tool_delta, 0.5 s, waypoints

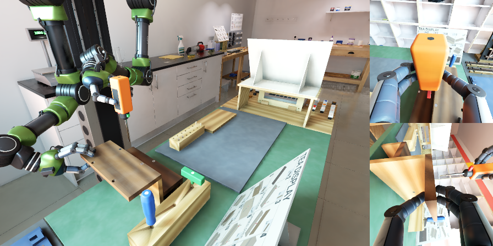R -314 392 517, 97 0 26, 0 -100 0, 15, tips 0 -16 145, 12 16 146, -12 16 146. L -198 205 560, 76 41 -51, -57 4 -82, 35, tips 0 24 142, 12 -29 147, -12 -28 147. Base. Camera 534, -1 46 89, 100 1 0

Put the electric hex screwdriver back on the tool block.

R500500475500500500514t500492501i500507500m500507501 L518492618480498518485t500460476i500538484m500537484 B500500500
